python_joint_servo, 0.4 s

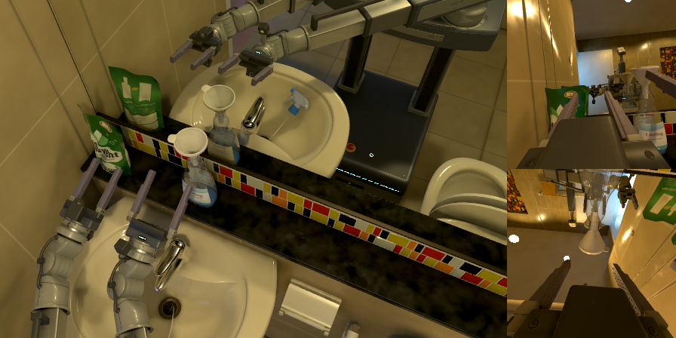R joints -43 129 166 -125 -48 -65, 778 301 1182, 91 0 42, 0 100 0, 80. L joints 31 71 100 -60 35 65, 767 466 1148, 96 0 28, 0 -100 0, 50. Torso joints 592. Camera 357 -97 2114, 48 23 -85, 42 -91 0
right.servo_j([-0.743, 0.129, 0.166, -2.177, -0.840, -1.134])
right.gripper.move(0.080)
left.servo_j([0.543, 0.071, 0.100, -1.050, 0.606, 1.128])
left.gripper.move(0.050)
torso.move(0.592)

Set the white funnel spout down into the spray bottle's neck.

finish()
